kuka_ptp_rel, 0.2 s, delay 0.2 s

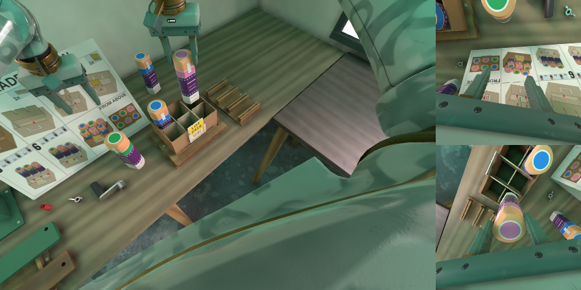R joints 108 26 -106 78 -108 102 -133, 545 -158 260, -4 -2 -100, 50 87 -4, 53. L joints 76 15 -60 66 109 -130 -92, 579 127 202, 0 1 -100, 3 100 1, 61. Torso joints 366. Base. Camera 114 -31 584, 42 -23 -88, -48 -88 0

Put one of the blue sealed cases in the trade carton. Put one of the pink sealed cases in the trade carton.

R: PTP_REL {A1 -1.67, A2 0.21, A3 -0.14, A4 0.49, A5 -0.55, A6 -1.75, A7 1.22}
R: GRIP(49.2)
